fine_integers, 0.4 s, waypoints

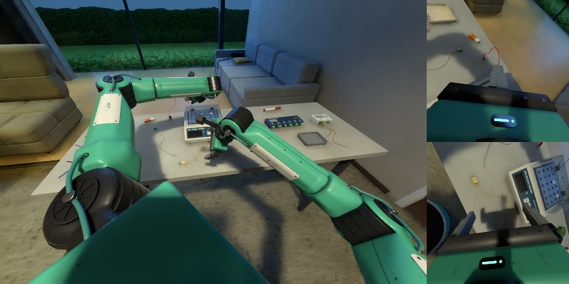R 417 361 123, 6 61 -79, 71 53 47, 110. L 565 672 162, -12 84 -52, 96 23 15, 0. Camera 116 60 515, 54 50 -67, 68 -74 0
41666,36090,12301,-11015,-25816,-9126,11000,56500,67197,16237,-13284,-18419,-9133,0

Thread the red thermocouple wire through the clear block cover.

41669,36097,12289,-11020,-25794,-9149,11000,57079,67160,15131,-15241,-17484,-9807,0
